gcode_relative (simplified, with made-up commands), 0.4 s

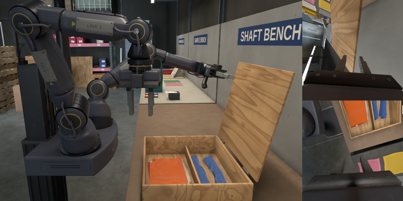R 320 -359 1182, 0 0 -100, 98 -18 0, 46. L 734 147 1212, 52 -85 -11, 83 53 -18, 38. Base. Camera 361 -1028 1374, -2 97 -23, 100 1 -1

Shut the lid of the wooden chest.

T2 G91 G1 X13.9 Y-23.4 Z-2.8 A0.0 B0.2 C-0.6 S38.2
